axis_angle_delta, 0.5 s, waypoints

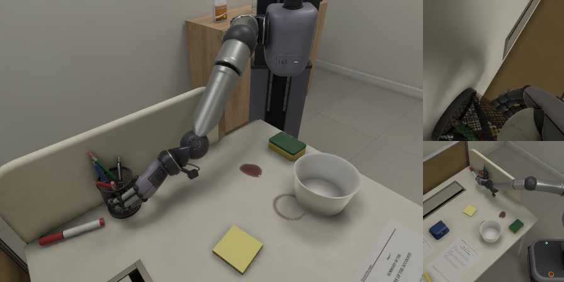R 659 -426 800, -6 -90 -42, 100 -7 0, 72, tips 12 -4 104, 18 80 105, 3 81 105, -11 81 102. Camera 1034 -151 1262, -78 -13 -61, -12 99 -5

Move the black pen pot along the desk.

position: -0.1 0.0 0.0; rotation: -0.16 -0.19 -0.97 0.1; gripper: 5.6; thumb: 0.0 1.7 0.1; index: -0.1 -0.6 0.1; middle: 0.0 -0.4 0.0; ring: 0.0 -0.2 0.1
